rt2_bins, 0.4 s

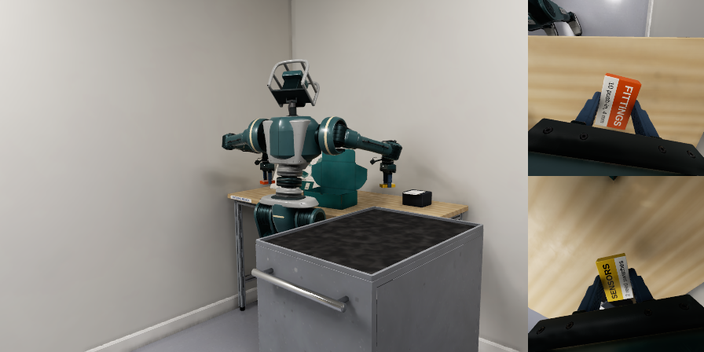R 567 -285 114, 0 0 -100, 72 69 0, 44. L 433 458 101, 0 0 -100, 43 90 0, 51. Base. Camera -1762 -1129 533, 80 59 -14, 59 -81 -3

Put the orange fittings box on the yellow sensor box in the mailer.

0 128 128 128 128 128 128 177 128 128 135 128 128 128 159 128 128 128
